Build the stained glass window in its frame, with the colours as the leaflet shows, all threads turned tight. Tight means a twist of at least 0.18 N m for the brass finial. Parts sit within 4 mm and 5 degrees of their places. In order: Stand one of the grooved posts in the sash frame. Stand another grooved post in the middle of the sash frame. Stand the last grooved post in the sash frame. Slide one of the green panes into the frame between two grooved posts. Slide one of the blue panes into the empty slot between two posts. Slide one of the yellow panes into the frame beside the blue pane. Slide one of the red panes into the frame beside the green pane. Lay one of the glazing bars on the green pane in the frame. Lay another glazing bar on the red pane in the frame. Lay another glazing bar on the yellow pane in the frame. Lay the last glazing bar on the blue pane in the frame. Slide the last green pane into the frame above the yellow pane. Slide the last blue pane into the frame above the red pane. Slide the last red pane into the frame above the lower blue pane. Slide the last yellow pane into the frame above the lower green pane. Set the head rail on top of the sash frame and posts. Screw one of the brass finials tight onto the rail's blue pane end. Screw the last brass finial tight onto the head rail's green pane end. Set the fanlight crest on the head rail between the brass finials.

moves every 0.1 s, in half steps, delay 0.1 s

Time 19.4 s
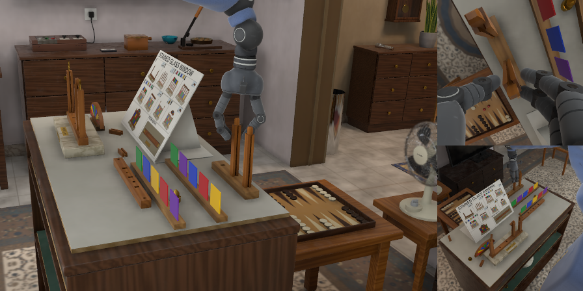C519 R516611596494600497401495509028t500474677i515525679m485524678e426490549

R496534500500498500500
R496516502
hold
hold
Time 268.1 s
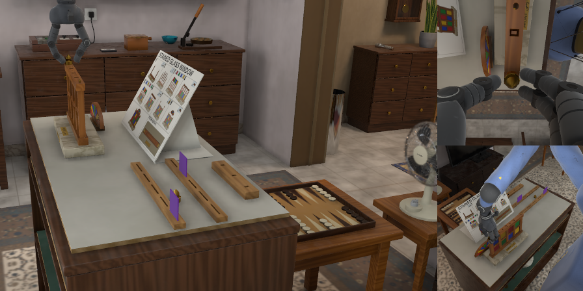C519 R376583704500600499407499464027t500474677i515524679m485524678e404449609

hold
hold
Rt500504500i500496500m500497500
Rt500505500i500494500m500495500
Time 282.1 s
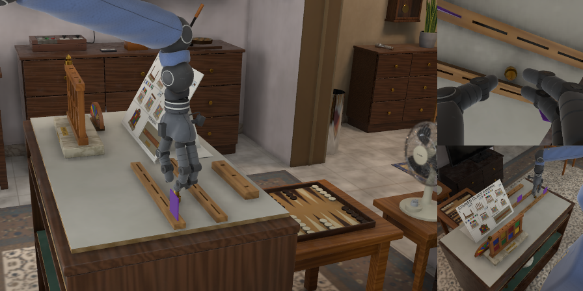C519 R478630560500600500562500421036t500470677i515528678m485529678e402504491

R497540504499500498500
R497538504
R496528502e504522500
R496514502e501516497
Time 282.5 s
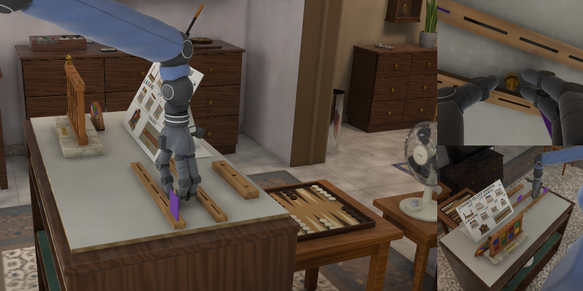C519 R478639561500600500562500421036t500470677i515528678m485529678e404508493

Re503508501
hold
Rt500504500i500497500m500496500
Rt500505500i500496500
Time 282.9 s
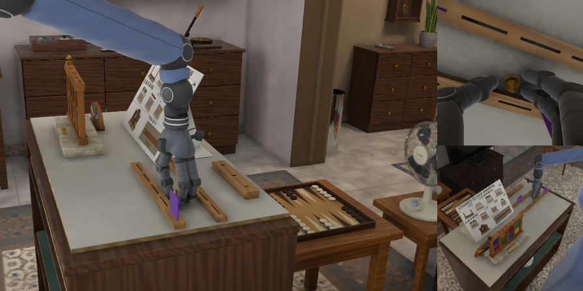C519 R477640561500600500562500421036t500470677i515528678m485529678e404510492

Rt500505500m500495500
Rt500505500i500496500m500495500
Rt500505500i500496500m500496500
Rt500505500i500496500m500495500
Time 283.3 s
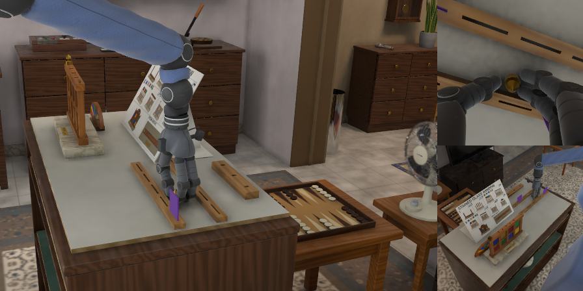C519 R477640561500600500562500421025t500476677i515523678m485523678e404510492

Rt500505500i500496500m500495500
Rt500505500i500496500m500495500
Rt500502500i500496501m500501500
Rt500500499i500496501m500501500
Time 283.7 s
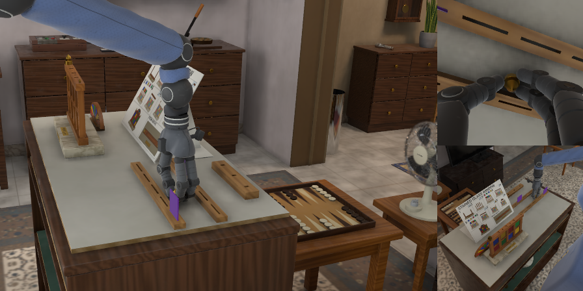C519 R477639561500600500562500421017t500480677i515519678m485519679e404510492

Rt500502499i500501500m500498499
Rt500506499i500498499m500495499
Rt500510497i500496498m500493498
Rt500512496i500493497m500492497
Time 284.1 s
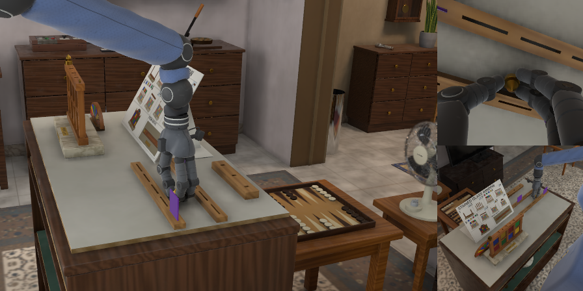C519 R477639561500600500562500421016t500480677i515518678m485519678e404510492

Rt500510496m500491497
hold
hold
R498484501
R495468503
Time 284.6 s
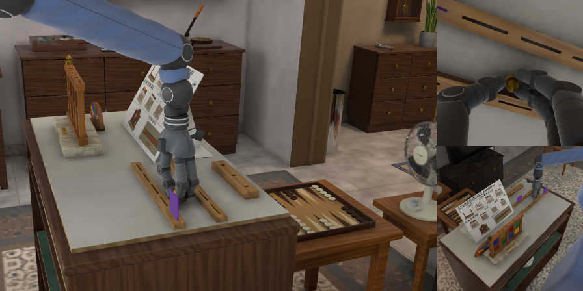C519 R477640561500600500562500421014t500482676i515517677m485519678e404510492

R482452518500498500500
R466442534500496500500
R447442552498494501500
R437448564498492501500
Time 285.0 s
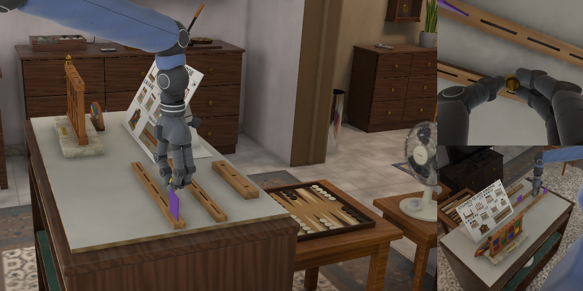C519 R474630564501600500563500422014t500482676i515517677m485519678e402506491

R432452571500490500500e501472511
R432450571500490500500
R432448571501492502500
R430450571501492502500
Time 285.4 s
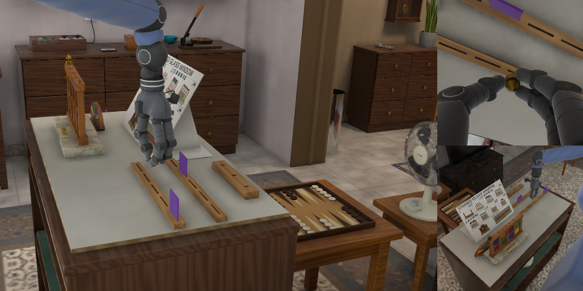C519 R460619579502600500568499427014t500482676i515517677m485519678e401501492

R429452570499490503500e510466526
R432450571499490503500
R433450572501492502500
R430450571501492502500
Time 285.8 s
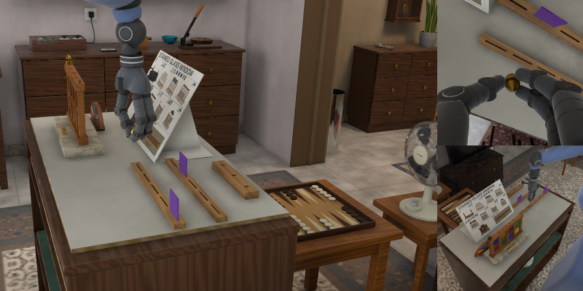C519 R445608593501600499573499431014t500482676i515517677m485519678e404494498

R430450571501490502500e508446540
R430450571501490502500e505426551
R430448571501490502500e504434549
R430450571501492502500e506452550
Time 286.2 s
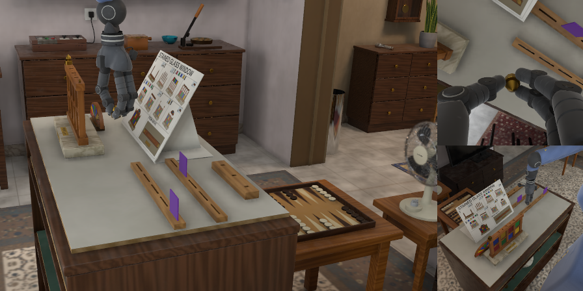C519 R430597609501600500577499437014t500482676i515517677m485519678e406482507

R432452571501492502500e507458548
R432450571501490502500e506458550
R432450571501490502500e504456554
R432452571501492502500e502456555
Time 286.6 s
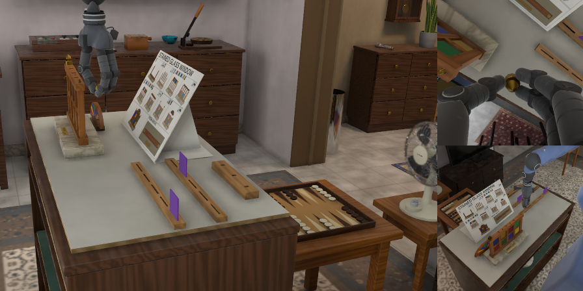C519 R416587623501600500581499442014t500482676i515517677m485519678e408471519

R436456566501492502500e502462550
R445466556499492503500e504470545
R465490537e507488528
R481510520501498502500e505502511
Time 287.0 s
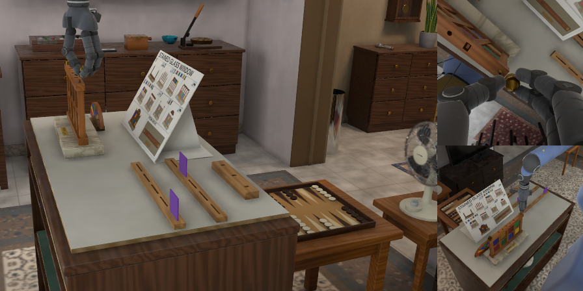C519 R402577637501600499585499447014t500482676i515517677m485519678e409462532

R493514508e504508498
R495506503e501506493
R496500502501500502500e498502492
hold
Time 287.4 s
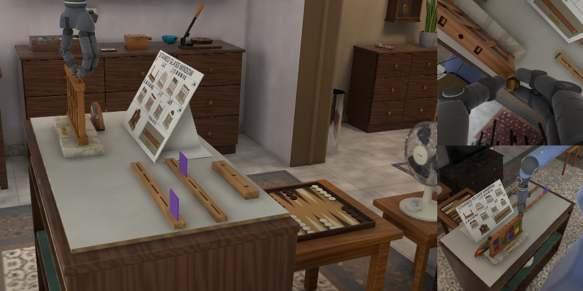C519 R400579639500600500585500448014t500482676i515517677m485519678e410463535

R496502502
R495506504
R495506507
R495506507
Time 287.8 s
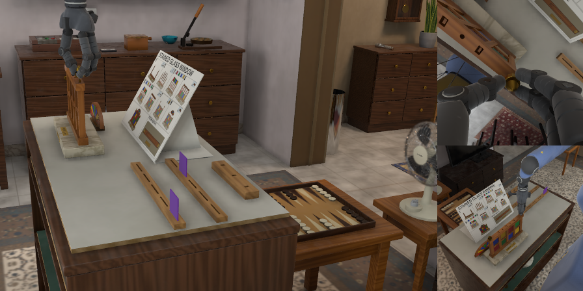C519 R400579639500600500585500448014t500482676i515517677m485519678e410463535

R497504504
R498506501
R498508501
R496510502
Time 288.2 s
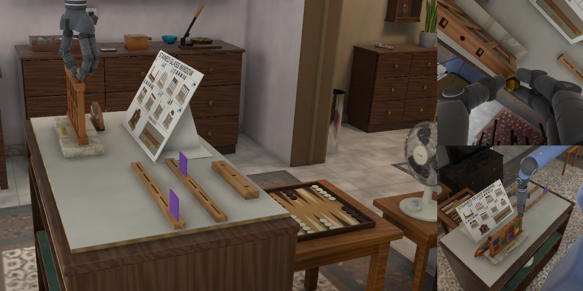C519 R400581640500600500585500448014t500482676i515517677m485519678e411463536

R496512502
hold
hold
hold
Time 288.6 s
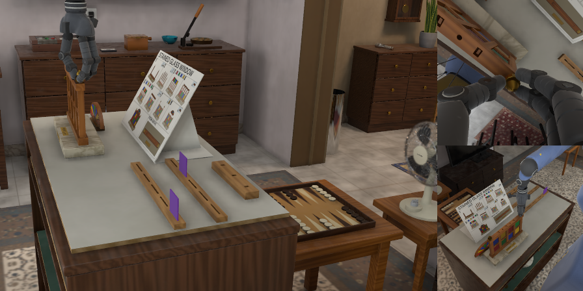C519 R400583640500600500585500448014t500482676i515517677m485519678e411465537

R497502504501522497500
R497502504501546497500
R499500503500568500500e499502494
R500502504500586500500
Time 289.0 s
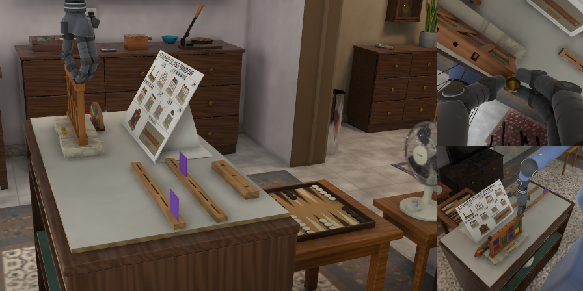C519 R400583640501600500576499435014t500482676i515517677m485519678e412465537

R499502503500594500500e502506495
R499500503500594500500i500493498m500490497
R499500503500594500500e501508493
R498500501500596500500
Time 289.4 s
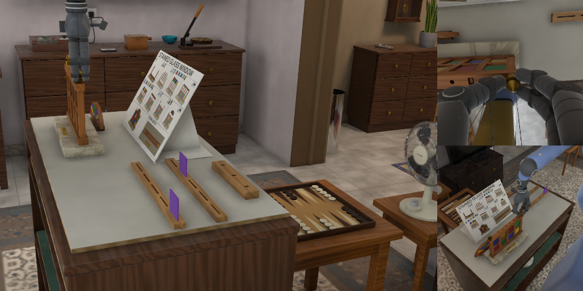C519 R400583640500600499518499402014t500482676i515517677m485519678e412466537

R498500501500598500500e500508491
R496500502499598498500
R496500502499596498500e501506493
R496502502500594500500
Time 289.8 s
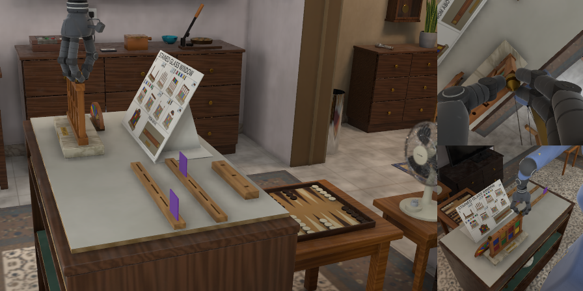C519 R401583640500600499447499415014t500482676i515517678m485519678e413467537

R496500500500594500500e500508487
R496500500500594500500
R495502503500592500500e501508488
R495500503500592500500
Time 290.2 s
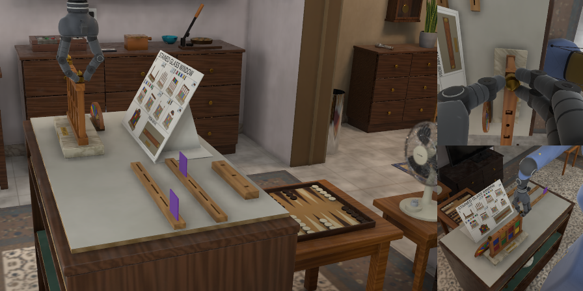C519 R401583639499600499404499471013t500481676i515517678m485518678e414469536

R495500503499592498500e500506491
R495500503500594500500
R495500503500594500500e499508489
R495502503500592500500
